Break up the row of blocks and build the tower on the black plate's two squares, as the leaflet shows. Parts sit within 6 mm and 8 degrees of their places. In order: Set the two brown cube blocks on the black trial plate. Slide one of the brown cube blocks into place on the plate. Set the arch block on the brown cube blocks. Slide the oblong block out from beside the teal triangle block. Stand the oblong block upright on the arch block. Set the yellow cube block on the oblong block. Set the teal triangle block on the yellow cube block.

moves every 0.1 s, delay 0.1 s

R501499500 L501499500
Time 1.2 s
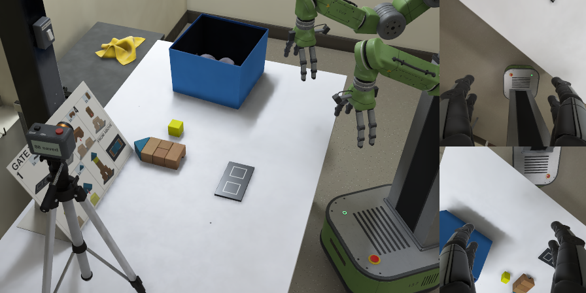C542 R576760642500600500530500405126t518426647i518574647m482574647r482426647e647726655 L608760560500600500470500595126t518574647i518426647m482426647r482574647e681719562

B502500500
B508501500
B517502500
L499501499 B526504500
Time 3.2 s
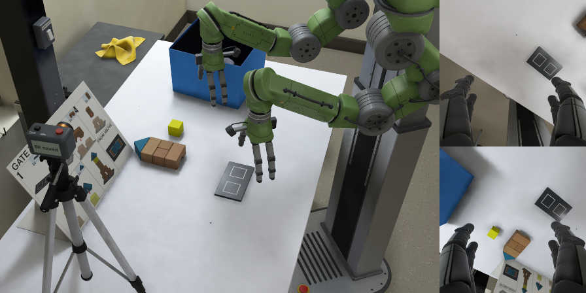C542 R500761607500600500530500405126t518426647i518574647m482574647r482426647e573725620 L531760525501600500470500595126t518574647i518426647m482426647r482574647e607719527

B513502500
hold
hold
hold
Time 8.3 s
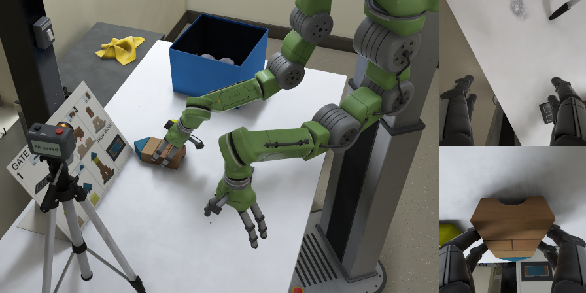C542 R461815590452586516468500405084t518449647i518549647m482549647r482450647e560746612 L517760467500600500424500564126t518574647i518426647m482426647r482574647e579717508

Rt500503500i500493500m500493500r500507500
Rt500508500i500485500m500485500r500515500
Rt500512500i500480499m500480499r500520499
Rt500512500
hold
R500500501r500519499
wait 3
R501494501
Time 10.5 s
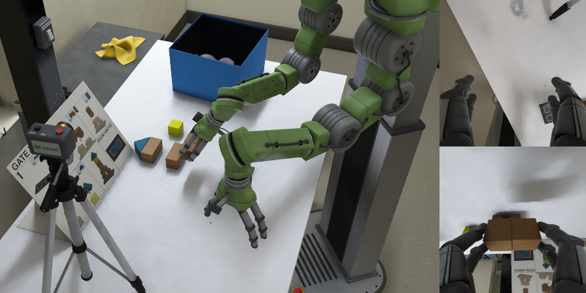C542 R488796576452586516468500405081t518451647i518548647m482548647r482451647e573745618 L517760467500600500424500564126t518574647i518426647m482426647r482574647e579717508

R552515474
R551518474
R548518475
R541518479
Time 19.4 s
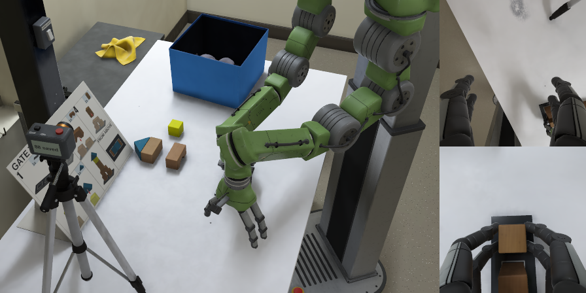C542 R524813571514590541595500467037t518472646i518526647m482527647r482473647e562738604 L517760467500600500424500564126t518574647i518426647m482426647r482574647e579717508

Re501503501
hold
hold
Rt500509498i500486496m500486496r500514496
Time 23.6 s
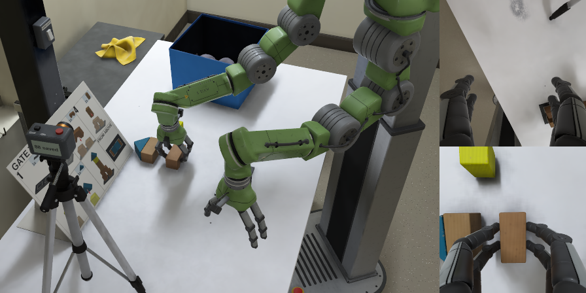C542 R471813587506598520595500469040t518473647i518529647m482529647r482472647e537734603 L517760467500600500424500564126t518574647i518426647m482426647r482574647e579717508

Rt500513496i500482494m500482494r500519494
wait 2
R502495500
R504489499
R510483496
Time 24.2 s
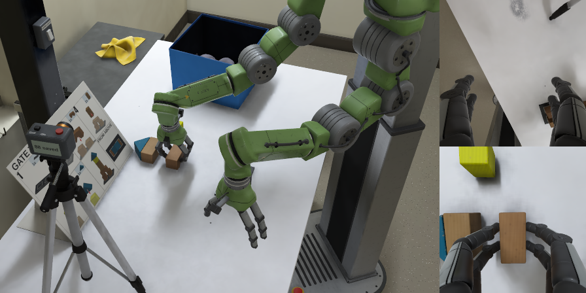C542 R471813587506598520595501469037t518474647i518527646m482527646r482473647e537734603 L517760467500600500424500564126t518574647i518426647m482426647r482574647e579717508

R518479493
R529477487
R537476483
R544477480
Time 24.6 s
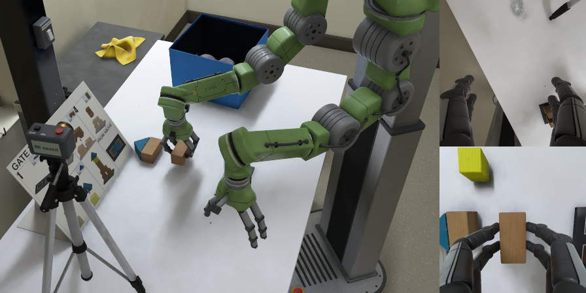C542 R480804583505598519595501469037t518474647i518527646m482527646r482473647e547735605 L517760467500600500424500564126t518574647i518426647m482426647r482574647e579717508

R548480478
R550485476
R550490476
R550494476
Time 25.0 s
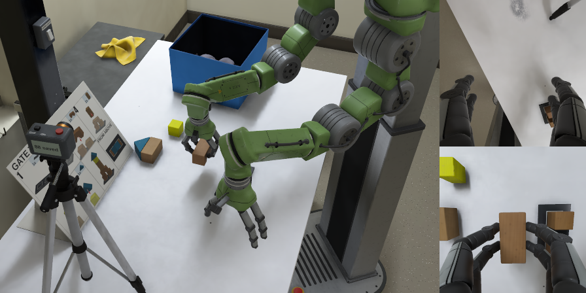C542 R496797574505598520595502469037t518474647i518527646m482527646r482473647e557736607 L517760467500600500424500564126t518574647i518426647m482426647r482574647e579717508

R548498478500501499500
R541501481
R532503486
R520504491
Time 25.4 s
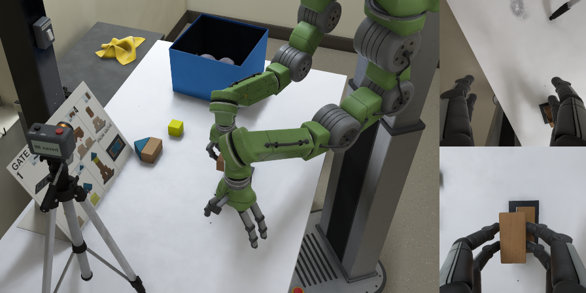C542 R517796564505598520595502469037t518474647i518527646m482527646r482473647e566737609 L517760467500600500424500564126t518574647i518426647m482426647r482574647e579717508

R511504496
R505503499
R502501500
hold
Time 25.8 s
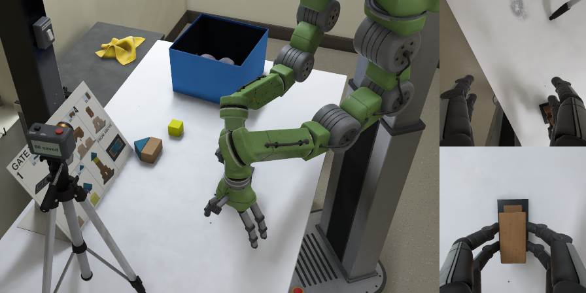C542 R521797562505598520595501469037t518474647i518527646m482527646r482473647e566738610 L517760467500600500424500564126t518574647i518426647m482426647r482574647e579717508

hold
R501501501
R501503501
R501505501
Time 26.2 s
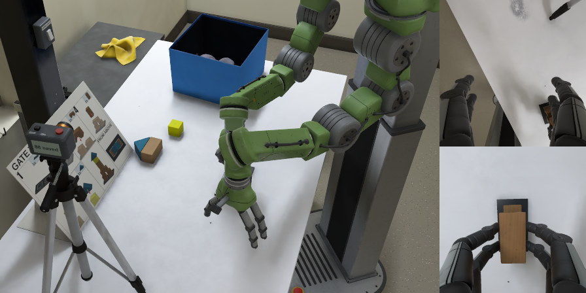C542 R521798562506598520595501469037t518474647i518527646m482527646r482473647e566738610 L517760467500600500424500564126t518574647i518426647m482426647r482574647e579717508

R500506501
R500505500
R501504501
R501502501
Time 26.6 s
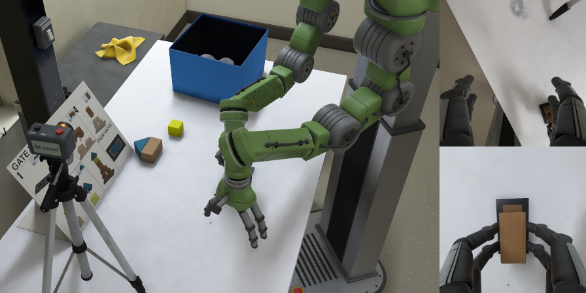C542 R521800562506598520595501469037t518474647i518527646m482527646r482473647e566739609 L517760467500600500424500564126t518574647i518426647m482426647r482574647e579717508

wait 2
R501500501t500509497i500488497m500488497r500513496
Rt500503499i500496499m500496499r500505499
Rt500499500i500501500m500501500r500499500
R501498501t500499500i500501500m500501500r500499500
R501494501t500498500i500502500m500502500r500498500
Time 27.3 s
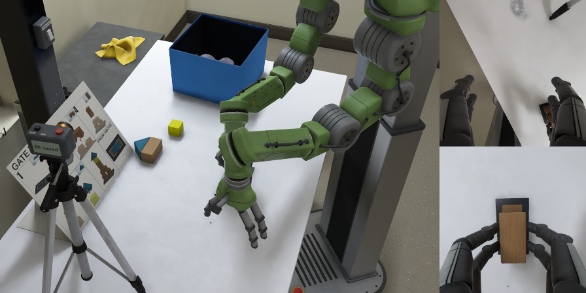C542 R521801562506598520595501469040t518472647i518529646m482529646r482472647e566739610 L517760467500600500424500564126t518574647i518426647m482426647r482574647e579717508

R500489501t500498500i500502500m500502500r500498500
R498482501500501500500t500494500i500506500m500505500r500494500
R496477502500503501500t500489500i500510500m500510500r500489500
R489477506499507503500t500485500i500515500m500515500r500485500
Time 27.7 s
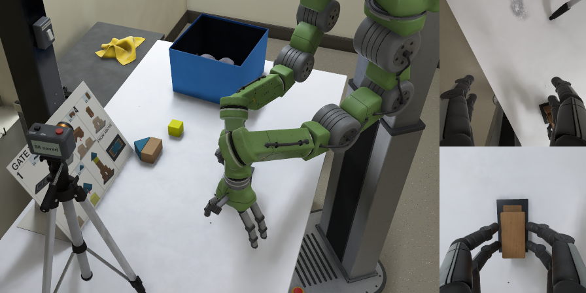C542 R521797562506598519595501468045t518470647i518531646m482531646r482470647e566738610 L517760467500600500424500564126t518574647i518426647m482426647r482574647e579717508

R481480510498512504500t500483500i500518500m500518500r500482500
R471488515497519506500t500482500i500519500m500519500r500481500
R463495518496524508500t500482500i500519500m500519500r500481500
R459501520495527510500t500487500
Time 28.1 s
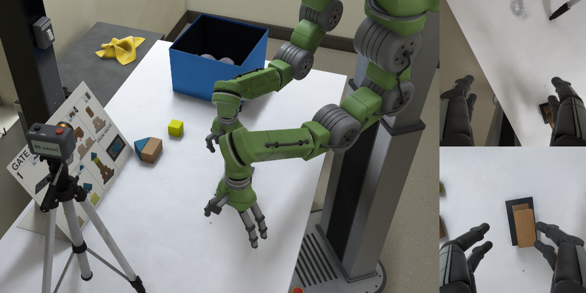C542 R513789566503599516588505453083t518450647i518550647m482549647r482451647e565736610 L517760467500600500424500564126t518574647i518426647m482426647r482574647e579717508

R457503521495528511500
R456505521495528511500
R455506521495528511500
R456508521495528511500
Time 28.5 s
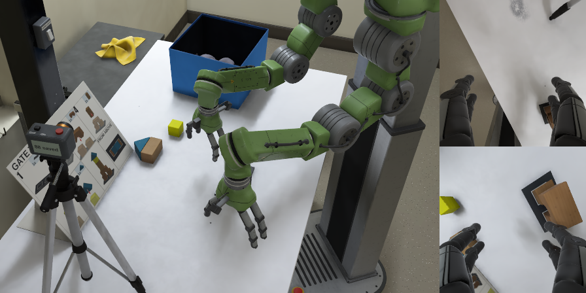C542 R495790574495599509562511422108t518438647i518562647m482562647r482438647e562739611 L517760467500600500424500564126t518574647i518426647m482426647r482574647e579717508

R456510521495528511500
R456513521495529512500
R456515521495529512500
R457516520495528511500
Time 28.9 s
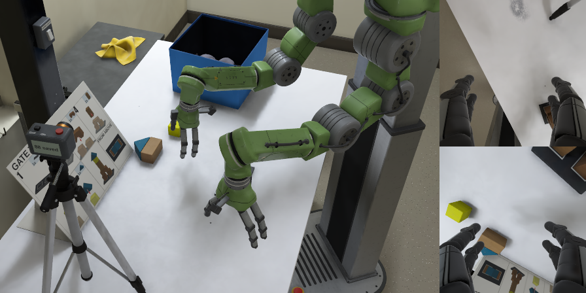C542 R474795584482598507519511402109t518437647i518562647m482562647r482438647e554742610 L517760467500600500424500564126t518574647i518426647m482426647r482574647e579717508

R457516520495527511500
R462514518495525511500
R468512514496521509500
R478508510497515507500
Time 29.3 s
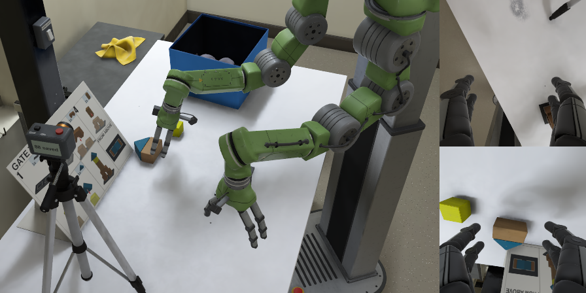C542 R458801591473596509484505401109t518437647i518562647m482562647r482438647e548742610 L517760467500600500424500564126t518574647i518426647m482426647r482574647e579717508

R486505507498510505500
R494503503
hold
hold
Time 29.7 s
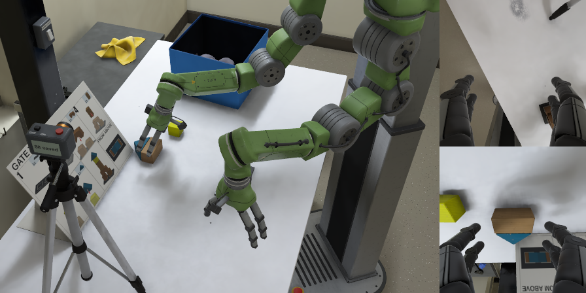C542 R451804594468594511469500405109t518437647i518562647m482562647r482438647e545742610 L517760467500600500424500564126t518574647i518426647m482426647r482574647e579717508

R501499500 L501499500
Rt500505500i500498500m500498500r500501500
R501503500t500507500i500496500m500496500r500503500
R501507500i500496500m500496500
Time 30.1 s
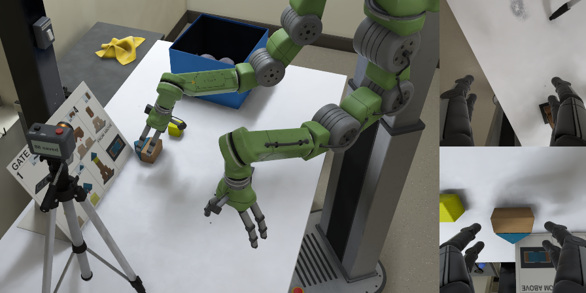C542 R451804594468594511469500405106t518440647i518562647m482561647r482439647e545742610 L517760467500600500424500564126t518574647i518426647m482426647r482574647e579717508

R501512501500501500500t500503500i500496500m500496500r500503500
R500516501i500495500m500495500r500503500
R501519501r500503500
R501517500t500501500i500495500m500495500r500503500
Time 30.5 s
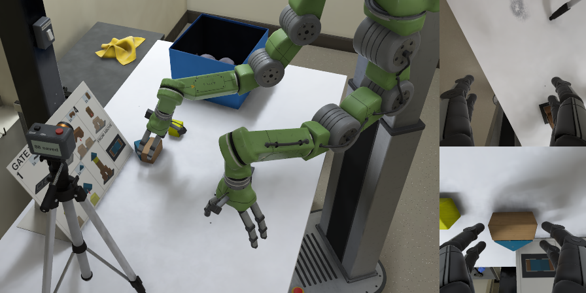C542 R451810594468594511468501405096t518444647i518556647m482556647r482442647e544742610 L517760467500600500424500564126t518574647i518426647m482426647r482574647e579717508

R502513500t500502500i500495500m500495500r500504500
R501508500t500503500i500495500m500495500
R500503500t500503500i500495500m500495500r500504500
Rt500503500i500495500m500495500r500504500
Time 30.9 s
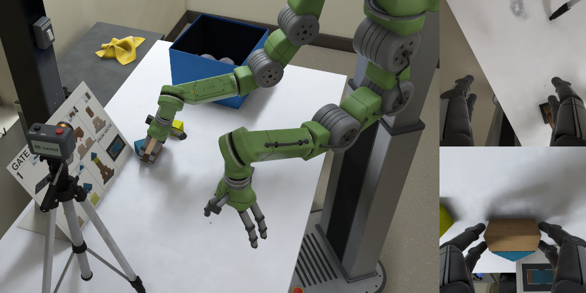C542 R451815594468594511468500405088t518446647i518551647m482551647r482446647e544742609 L517760467500600500424500564126t518574647i518426647m482426647r482574647e579717508

R501500501t500503500i500495500m500495500
Rt500503500i500495500m500495500r500504500
Rt500499500i500498500m500498500r500501500
Rt500505500i500492500m500492500r500508500
Rt500510500i500485499m500485499r500515500
Rt500513500i500481499m500481499r500519500
R501499500
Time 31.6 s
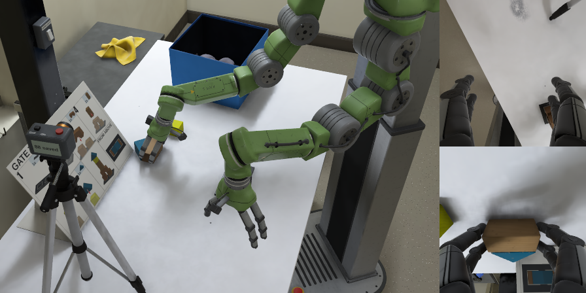C542 R451815594468594511468500405081t518449647i518547646m482547646r482449647e543742609 L517760467500600500424500564126t518574647i518426647m482426647r482574647e579717508

R503498500
R505497499i500483499m500483499r500518499
R511496497 L501499501
R517496495
R523498493
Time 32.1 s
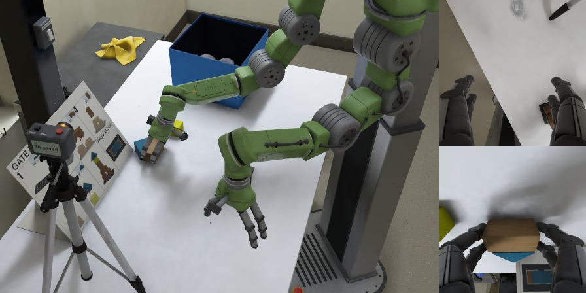C542 R453814593468594511468500405081t518449647i518546647m482546647r482449647e546743610 L517760467500600500424500564126t518574647i518426647m482426647r482574647e579717508

R525498492
R524500493
R519501494
R511502496
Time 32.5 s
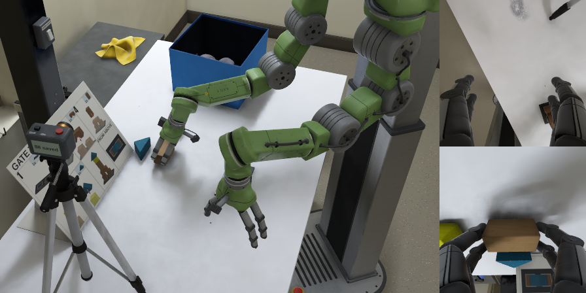C542 R462814590468594511468500405081t518449647i518546647m482546647r482449647e554745611 L517760467500600500424500564126t518574647i518426647m482426647r482574647e579717508

R505502499
R502501500
hold
hold
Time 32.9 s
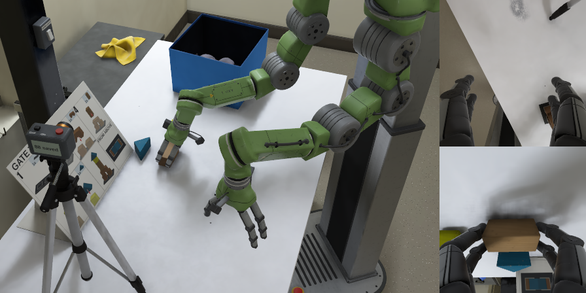C542 R465815589468594511468500405081t518449647i518546647m482546647r482449647e556746611 L517760467500600500424500564126t518574647i518426647m482426647r482574647e579717508

hold
R501500501t500506500i500491500m500491500r500509500
Rt500500499i500500501m500500501r500500501
Rt500499500i500501500m500501500r500499500
R501498500t500498500i500501500m500501500r500498500
R501494500t500498501i500502500m500502500r500498500
R501489500500499500500t500497500i500503500m500503500r500498500
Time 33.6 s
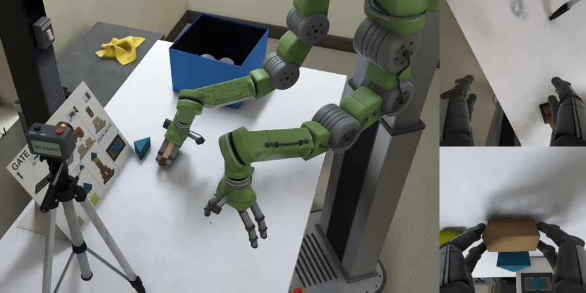C542 R465815589468594511468500405085t518447647i518548647m482548647r482447647e556746611 L517760467500600500424500564126t518574647i518426647m482426647r482574647e579717508

R500484501500496499500t500497500i500507500m500507500r500496500
R500481501502493497500t500499500
R500482501503487494500r500498500
R500486501505482490500r500501500
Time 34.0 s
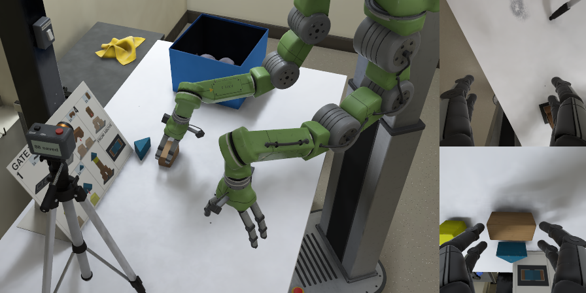C542 R465807589470595510478503402094t518444647i518554647m482554647r482443647e555745611 L517760467500600500424500564126t518574647i518426647m482426647r482574647e579717508

R499491501506477488500
R499495500507474487500
R500497500507472486500
R499496500507472486500
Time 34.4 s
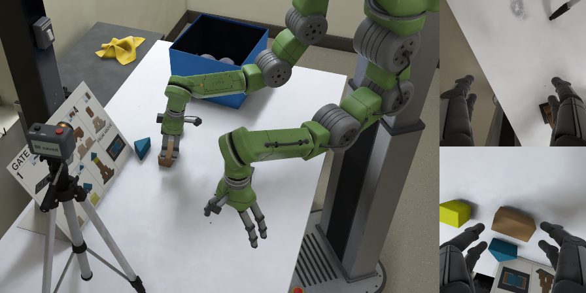C542 R465805589482598510510512401094t518445647i518555647m482555647r482444647e550742610 L517760467500600500424500564126t518574647i518426647m482426647r482574647e579717508

R499496500506475488500
R500497501505478490500
R500498501504484492500
R500498500503490495500
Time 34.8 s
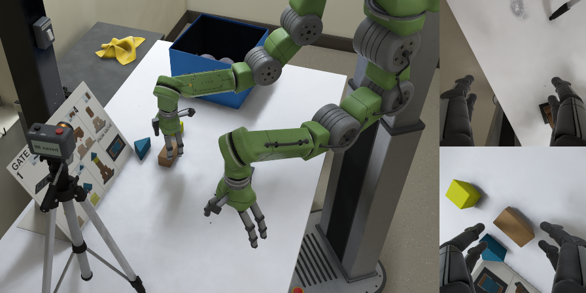C542 R465804589495599515547515413094t518445647i518555647m482555647r482445647e540738606 L517760467500600500424500564126t518574647i518426647m482426647r482574647e579717508

R501499500501495497500
hold
R501499501500500500500
hold
